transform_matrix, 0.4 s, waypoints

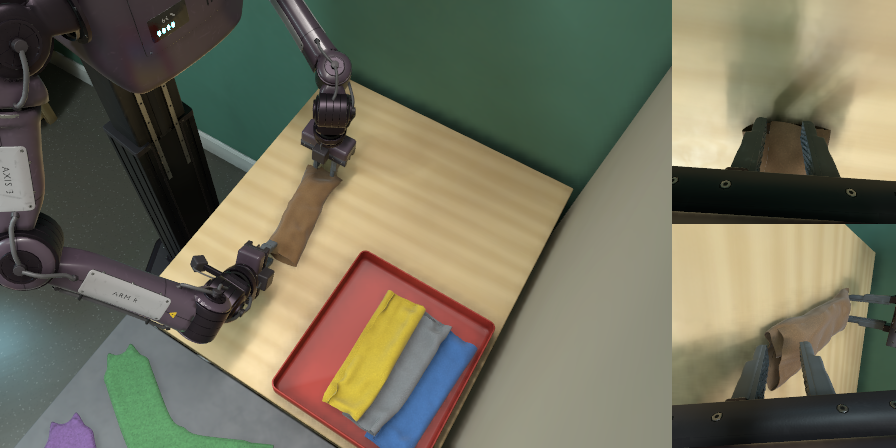R 280 -42 836, -23 76 -60, -17 57 80, 30. L 222 207 824, -7 -1 -100, 98 19 -7, 33. Base. Camera 722 -386 1957, -30 38 -88, 76 64 2
right matrix: -0.956 -0.174 -0.235 0.280 -0.292 0.574 0.765 -0.042 0.002 0.800 -0.600 0.836; gripper: 0.030
left matrix: -0.192 0.979 -0.066 0.222 0.981 0.192 -0.010 0.207 0.003 -0.067 -0.998 0.824; gripper: 0.033
base: 0.000 0.000 0.000

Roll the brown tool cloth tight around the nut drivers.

right matrix: -0.956 -0.170 -0.237 0.275 -0.292 0.564 0.772 -0.024 0.002 0.808 -0.590 0.830; gripper: 0.024
left matrix: -0.193 0.979 -0.065 0.222 0.981 0.193 -0.009 0.207 0.004 -0.066 -0.998 0.818
